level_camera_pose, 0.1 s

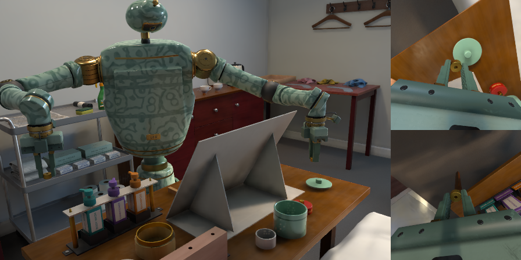R -461 379 950, -1 100 -1, 96 1 29, 23. L 413 438 1157, 1 100 -1, 5 -1 -100, 23. Base. Camera 534, -1 27 96, 100 4 0
R385595488499600499596501529023 L603609539501600499505499400023 B500500500

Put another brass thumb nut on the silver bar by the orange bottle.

R385594488499600499596501529019 L603609540501600499505499400019 B513487515
